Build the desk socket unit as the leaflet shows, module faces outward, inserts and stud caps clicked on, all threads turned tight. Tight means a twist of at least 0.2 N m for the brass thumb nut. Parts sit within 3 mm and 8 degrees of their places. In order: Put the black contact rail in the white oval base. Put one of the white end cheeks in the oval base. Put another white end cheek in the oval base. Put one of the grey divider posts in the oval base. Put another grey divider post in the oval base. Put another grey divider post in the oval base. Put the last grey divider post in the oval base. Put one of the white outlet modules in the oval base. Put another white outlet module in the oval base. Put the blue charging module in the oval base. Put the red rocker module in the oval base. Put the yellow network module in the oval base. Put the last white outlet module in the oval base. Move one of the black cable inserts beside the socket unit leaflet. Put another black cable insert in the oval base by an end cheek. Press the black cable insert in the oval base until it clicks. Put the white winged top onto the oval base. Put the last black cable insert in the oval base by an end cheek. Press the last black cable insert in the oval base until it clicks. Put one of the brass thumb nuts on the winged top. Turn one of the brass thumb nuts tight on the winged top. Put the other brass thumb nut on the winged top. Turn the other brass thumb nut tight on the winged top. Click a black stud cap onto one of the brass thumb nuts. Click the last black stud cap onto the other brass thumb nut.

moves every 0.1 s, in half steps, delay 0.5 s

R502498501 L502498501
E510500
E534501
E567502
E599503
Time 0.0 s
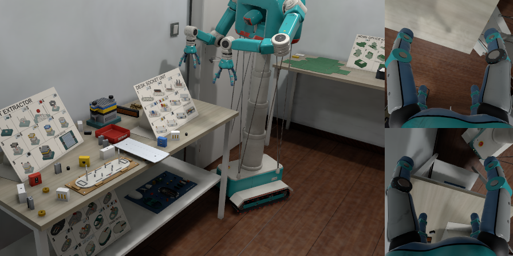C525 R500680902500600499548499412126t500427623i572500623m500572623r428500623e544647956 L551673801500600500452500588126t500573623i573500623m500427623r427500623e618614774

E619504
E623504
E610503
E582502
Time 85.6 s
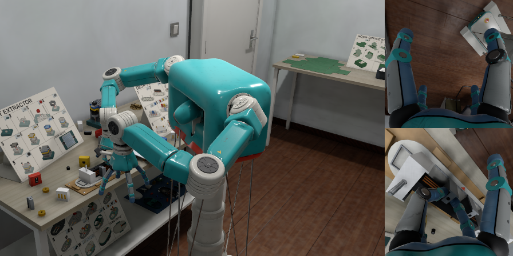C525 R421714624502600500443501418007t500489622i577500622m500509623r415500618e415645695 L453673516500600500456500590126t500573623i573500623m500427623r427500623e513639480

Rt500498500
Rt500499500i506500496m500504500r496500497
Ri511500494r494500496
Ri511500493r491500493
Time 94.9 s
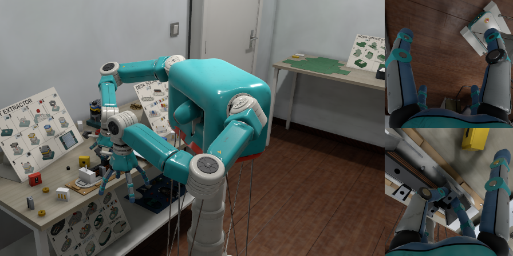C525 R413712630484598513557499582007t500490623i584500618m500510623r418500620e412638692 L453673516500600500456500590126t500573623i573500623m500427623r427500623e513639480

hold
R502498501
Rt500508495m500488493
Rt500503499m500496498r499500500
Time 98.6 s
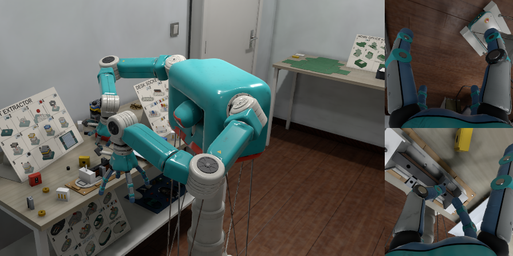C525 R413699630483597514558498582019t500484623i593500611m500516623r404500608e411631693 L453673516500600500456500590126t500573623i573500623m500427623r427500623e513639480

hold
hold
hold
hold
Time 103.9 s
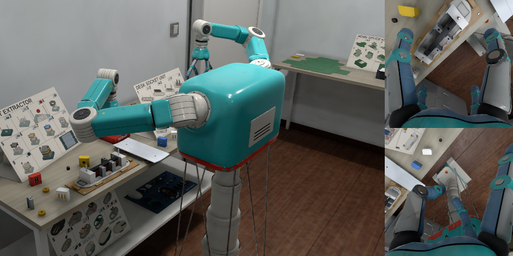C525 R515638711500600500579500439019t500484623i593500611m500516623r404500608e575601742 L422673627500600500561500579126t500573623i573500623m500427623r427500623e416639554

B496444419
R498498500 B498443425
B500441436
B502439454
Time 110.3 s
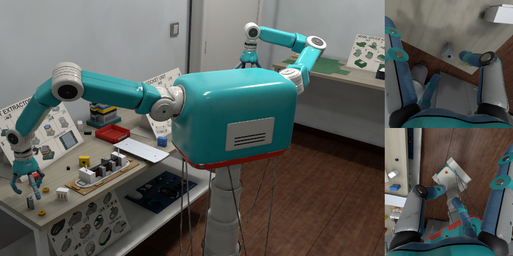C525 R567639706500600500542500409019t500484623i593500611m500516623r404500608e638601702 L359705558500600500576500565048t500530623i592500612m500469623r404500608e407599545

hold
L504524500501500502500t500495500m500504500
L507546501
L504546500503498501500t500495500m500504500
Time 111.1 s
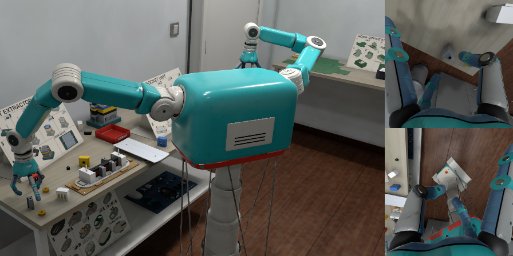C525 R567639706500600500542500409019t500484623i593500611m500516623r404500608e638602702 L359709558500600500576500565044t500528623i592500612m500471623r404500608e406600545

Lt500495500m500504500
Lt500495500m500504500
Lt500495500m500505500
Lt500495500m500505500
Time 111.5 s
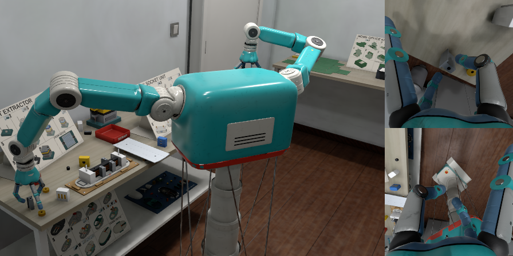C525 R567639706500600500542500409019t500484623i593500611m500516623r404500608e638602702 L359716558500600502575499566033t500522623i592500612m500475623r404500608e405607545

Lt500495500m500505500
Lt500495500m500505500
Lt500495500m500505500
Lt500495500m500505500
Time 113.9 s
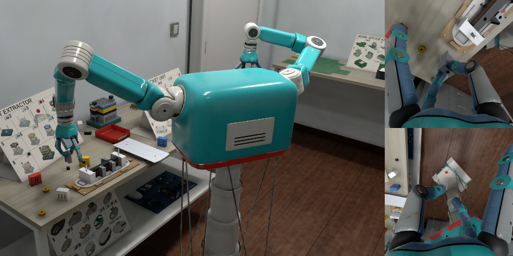C525 R567639706500600500542500409019t500484623i593500611m500516623r404500608e638602702 L388688597500600500564500577007t500508622i579500620m500487622r422500620e413584550

L508530507
hold
hold
hold
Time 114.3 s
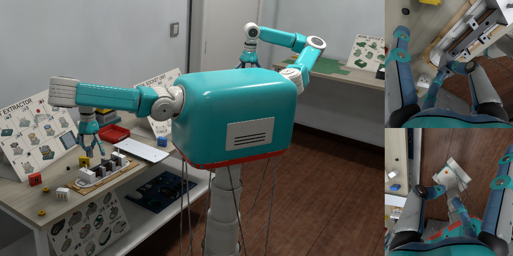C525 R567638705500600500542500409019t500484623i593500611m500516623r404500608e638601702 L403693617500600500558500581007t500508622i577500622m500487622r424500622e402609549

L501498502499498503500
L499502507
L497522508495500496500
L494544506489500488500
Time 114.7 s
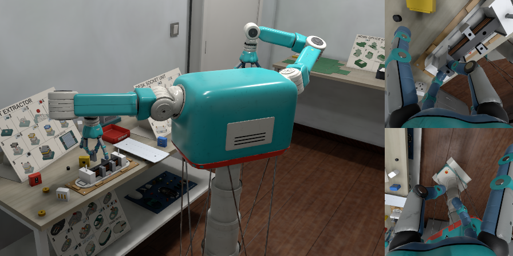C525 R567639706500600500542500409019t500484623i593500611m500516623r404500608e638601702 L404699619500600500558500582007t500508623i576500622m500487622r425500622e400621551

L498544501492500489500
L505532497
L506520494
L502516495501500502500
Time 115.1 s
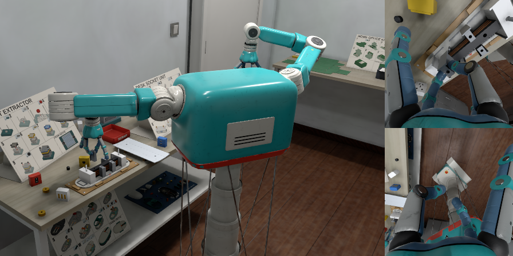C525 R567639706500600500542500409019t500484623i593500611m500516623r404500608e638601702 L404699620499600499557501582007t500508623i576500622m500487622r425500622e400622551

L499510498
L501504502502500504500
L504502500506500508500
L506502494509500513500
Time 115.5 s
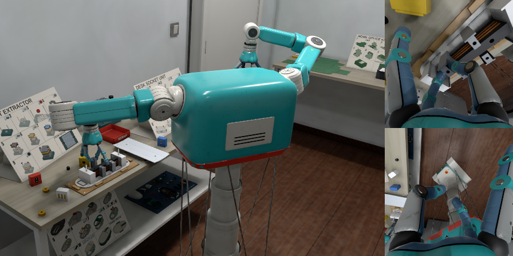C525 R567639706500600500542500409019t500484623i593500611m500516623r404500608e638601702 L404708620506600494557501582007t500508623i576500622m500487622r425500622e399632554

hold
L501498497502500504500
hold
hold
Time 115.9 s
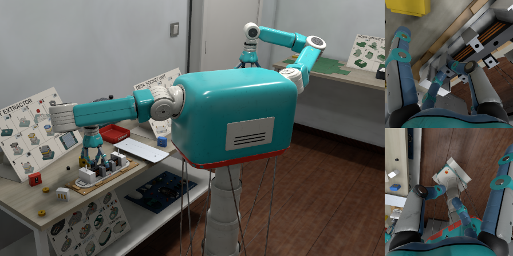C525 R567639706500600500542500409019t500484623i593500611m500516623r404500608e638601702 L404711620503600496557502582007t500508623i576500622m500487622r425500622e400634554

hold
hold
L502498499
hold
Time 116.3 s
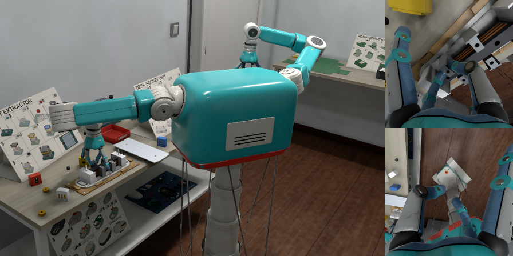C525 R567639706500600500542500409019t500484623i593500611m500516623r404500608e638601702 L404711620498600499557502582007t500508623i576500622m500487622r425500622e400632552

hold
hold
L502508499
L502516499
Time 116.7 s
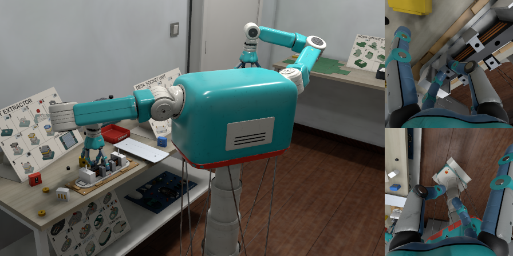C525 R567639706500600500542500409019t500484623i593500611m500516623r404500608e638601702 L404711620498600499557502582007t500508623i576500622m500487622r425500622e400632552

L502512499502500499500
hold
hold
Lt500492495m500511494
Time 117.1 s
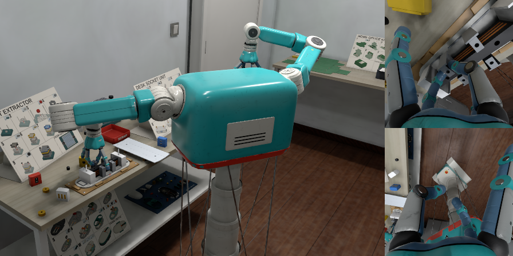C525 R567639706500600500542500409019t500484623i593500611m500516623r404500608e638601702 L405711620498600499557502582007t500508623i576500622m500487622r425500622e400632552

Lt500497498m500504498
Lt500501500m500499500
Lt500502500m500498500
Lt500503500m500497500
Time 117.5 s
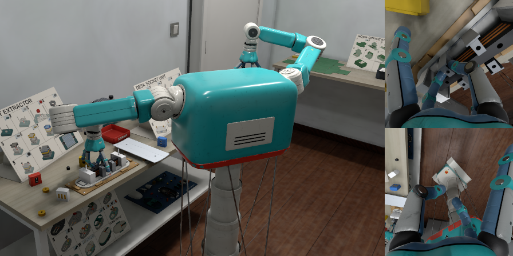C525 R567639706500600500542500409019t500484623i593500611m500516623r404500608e638601702 L405714620498600500557501582007t500508623i576500622m500487622r425500622e400634552

Lt500503500m500497500
hold
Lt500505500i510500495m500501500r490500495
Li514500492m500501500r486500492
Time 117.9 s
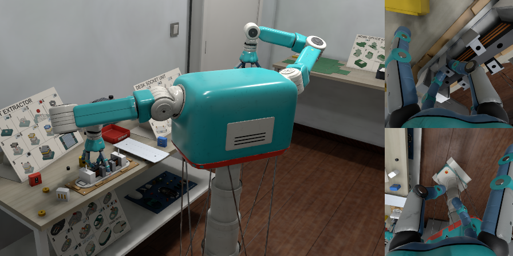C525 R567639706500600500542500409019t500484623i593500611m500516623r404500608e638601702 L405714620498600500557501582010t500509623i576500622m500486623r425500622e400634552

Li514500491r484500490
L499496498i509500493
L499488498i505500496r492500494
L500476500r495500496
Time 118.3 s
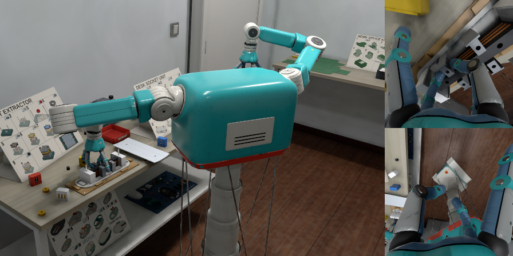C525 R567639706500600500542500409019t500484623i593500611m500516623r404500608e638601702 L405714620498600500557501582016t500512623i576500622m500483623r425500622e400634552

L500458500i504500497
L500444500r498500498
L502438499i503500497r499500499
L502440499i503500497
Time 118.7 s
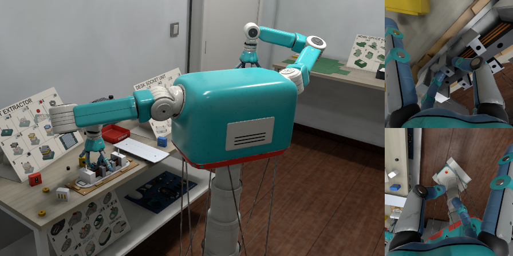C525 R567639706500600500542500409019t500484623i593500611m500516623r404500608e638601702 L405713620498600500557501582019t500516623i590500614m500484623r408500612e400634552

L500462500i503500497r498500498
L499486498r498500498
Li503500497
hold
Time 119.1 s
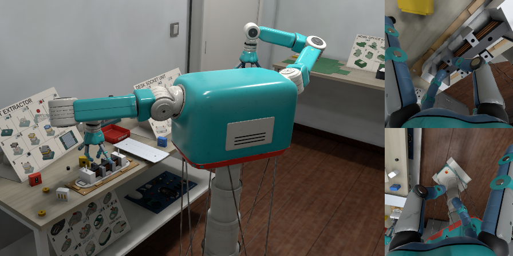C525 R567639706500600500542500409019t500484623i593500611m500516623r404500608e638601702 L405704620498600500557501582019t500516623i593500612m500484623r405500609e400628552

hold
Lt500493500i495500504m500500502r507500506
Lt500480498i473500515m500500504r530500518
Lt500467491i444500519m500495507r555500522
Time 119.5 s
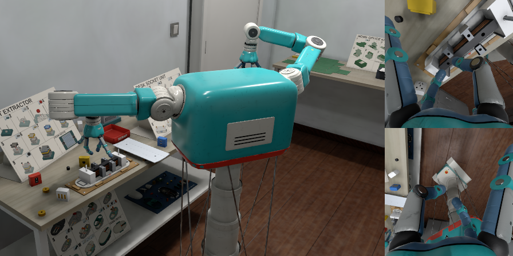C525 R567639706500600500542500409019t500484623i593500611m500516623r404500608e638601702 L405698620498600500557501582019t500516623i592500612m500484623r405500610e400621551

Lt500467486i437500514m500499505r563500515
Lt500480490i451500505m500500503r545500507
Lm500501501
Lt500496497i492500499m500502500r510500499
Lt500498498i496500497m500508496r511500496
Lt500504502i494500488m500509487r511500486
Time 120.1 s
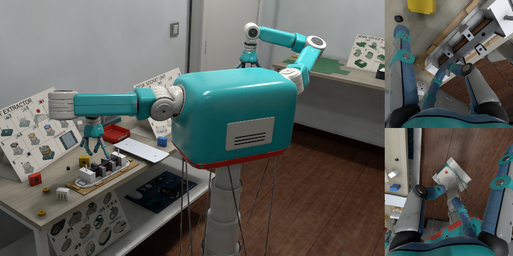C525 R567639706500600500542500409019t500484623i593500611m500516623r404500608e638601702 L405698620498600500557501582003t500498622i569500626m500482627r429500625e400621551

Lt500512506i495500472m500507471r506500471
Lt500515508i498500465m500504464r500500465
Lt500516509i505500472m500504468r493500475
Lt500510505i505500488r494500488
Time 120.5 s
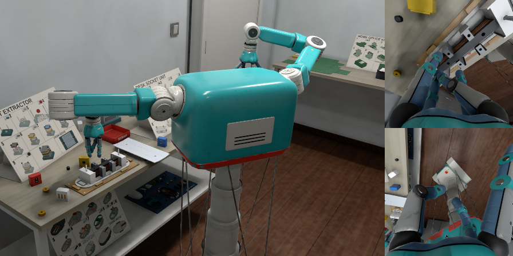C525 R567639706500600500542500409019t500484623i593500611m500516623r404500608e638601702 L405698620498600500557501582000t500482615i522500631m500476631r474500632e400621551

Li506500498m500497494
Lt500502500i503500498m500498498r497500497
Lt500493495i497500501r503500501
Lt500492494i497500501r503500501
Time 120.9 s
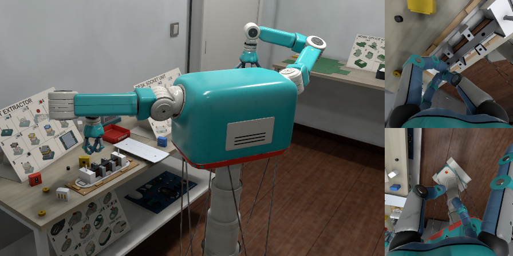C525 R567639706500600500542500409019t500484623i593500611m500516623r404500608e638601702 L405698620498600500557501582000t500489618i513500606m500479611r488500606e400621551

Lt500492494i497500501r503500501
Lt500495495i499500501r501500502
Lt500496496i499500502r500500502
Lt500497496
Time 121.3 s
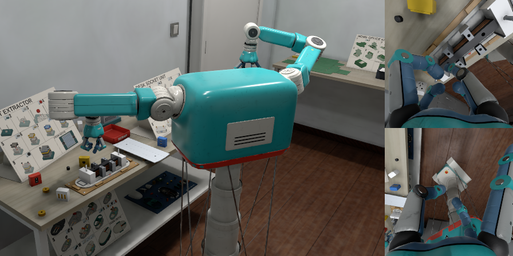C525 R567639706500600500542500409019t500484623i593500611m500516623r404500608e638601702 L405698620498600500557501582004t500499623i519500593m500481591r482500593e400621551

Lt500497496i500500502r499500502
Li500500502r499500502
Lt500498497r499500502
Lt500498497i501500502r499500502
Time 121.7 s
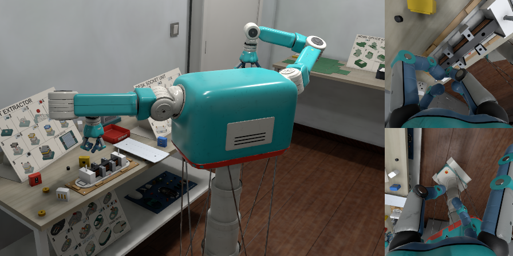C525 R567639706500600500542500409019t500484623i593500611m500516623r404500608e638601702 L405698620498600500557501582000t500490616i516500594m500481591r485500594e400621551

Lt500498496i501500502
Lt500498496i501500502r500500502
Lt500498496i501500502r500500502
L500492500500496500500t500498496i501500502
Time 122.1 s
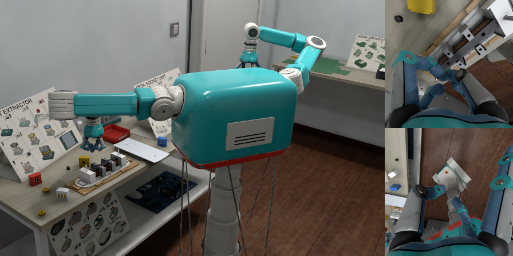C525 R567639706500600500542500409019t500484623i593500611m500516623r404500608e638601702 L405698620498600500557501582000t500486611i516500597m500481591r484500597e400621551

L500464500500474500500t500498496r499500502
L499436498500450500500t500498496i501500502r499500502
L496424488500434500500t500498495r499500502
L491428475502426499500t500498495i501500502r499500502
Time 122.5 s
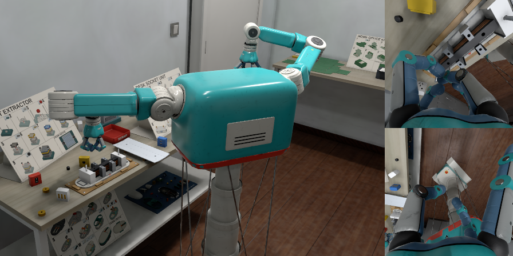C525 R567639706500600500542500409019t500484623i593500611m500516623r404500608e638601702 L405698620498600500557501582000t500484607i517500599m500481591r483500599e400621551

L481452451502422499500t500498494r499500502
L471476432500422500500t500497494i501500502r499500502e560358507
L464492419500422500500t500497493r499500502e558394508
L462504416502422499500t500496493i501500502r499500502
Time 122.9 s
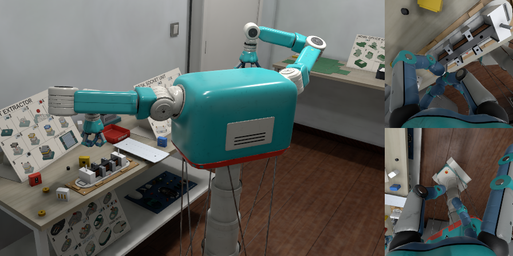C525 R567639706500600500542500409019t500484623i593500611m500516623r404500608e638601702 L404691620498600500541501591000t500482603i518500601m500481590r483500601e401616551

L462518416502424499500t500496492r499500502
L464530419500424500500t500497493i501500502r499500502
L466544423499422498500t500497496r499500502
L469552424499424498500i501500502r499500502
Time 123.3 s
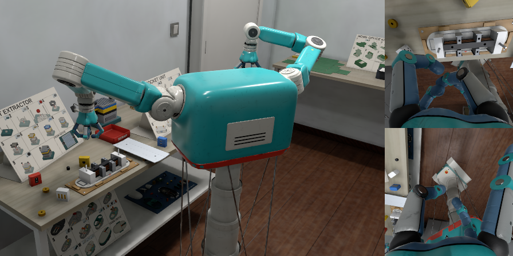C525 R567639706500600500542500409019t500484623i593500611m500516623r404500608e638601702 L401681610499600499485500599000t500482601i518500603m500481589r482500604e410588550

L470556426500426500500i501500502r499500502
L470558430498430501500t500497495r499500502
L482560453500452500500t500497494i501500502r499500502
L493554479500476500500t500497493r498500502
